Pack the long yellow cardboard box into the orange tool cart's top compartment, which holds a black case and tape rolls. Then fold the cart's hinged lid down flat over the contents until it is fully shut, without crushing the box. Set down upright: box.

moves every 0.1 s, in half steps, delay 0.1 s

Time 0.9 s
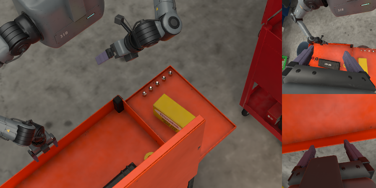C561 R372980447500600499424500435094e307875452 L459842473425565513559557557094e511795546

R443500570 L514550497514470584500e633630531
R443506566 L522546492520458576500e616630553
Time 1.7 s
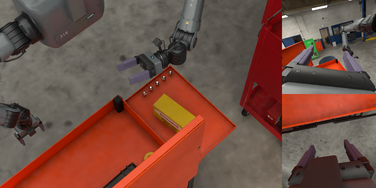C561 R358981463500600500424500435094e308855446 L473862467418486444443532575094e546842576

L547548483542434544500
L549552484543434546500
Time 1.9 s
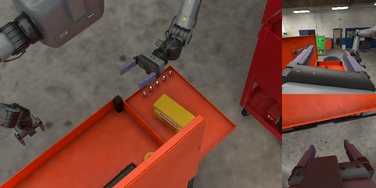C561 R358981463500600500424500435094e308855447 L478867465438484423422510562094e547847582

L555558486543436546500
Re502500499 L560566488542434544500e501530504
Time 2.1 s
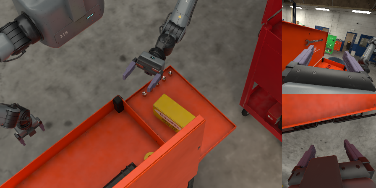C561 R358981463500600500424500435094e308855447 L484874463461489409410486541094e547851585

L563578491543434541500e500524487
L564590495546438538500e502512476
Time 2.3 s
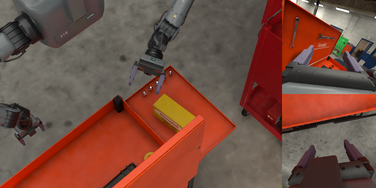C561 R358981463500600500424500435094e308855446 L489880462480497402406471520094e547853585

L562596500549446533500e502492476
L555594505546456526500e497476475
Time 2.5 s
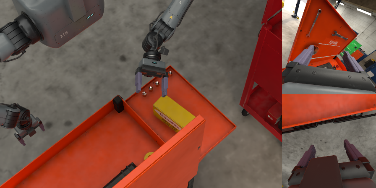C561 R358981463500600500424500435094e308855446 L497893462505519402412455487094e547854582

L550590509544466520500
L545588511544474516500
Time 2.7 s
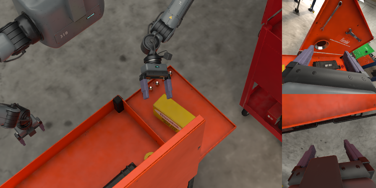C561 R358981463500600500424500435094e308855446 L503903463515535407418452469094e547851579

L544590516547478512500
L542596521552482513500
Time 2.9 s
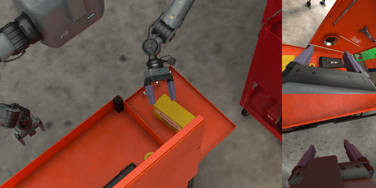C561 R358981463500600500424500435094e308855446 L507913465520551416424455454094e547848575

L540604528554484514500e488480438
L539608535557488515500
